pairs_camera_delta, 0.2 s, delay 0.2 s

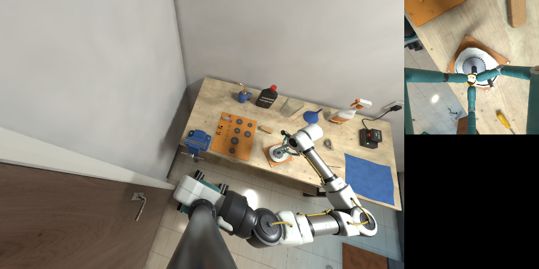R 511 101 1004, 1 36 93, 95 -29 10, 17, tips 0 -14 166, 13 8 167, -13 8 166. Base. Camera 1096, -1 -36 -93

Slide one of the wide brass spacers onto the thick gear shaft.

position x=+13 y=+9 z=+14 rotation rx=-0.2 ry=+0.2 rz=+0.3 grip=-15 thumb thumb_x=+0 thumb_y=+4 thumb_z=-2 index index_x=-5 index_y=-4 index_z=-3 middle middle_x=+5 middle_y=-2 middle_z=-3 | base forward=+0 left=+0 turn_left=+0.0
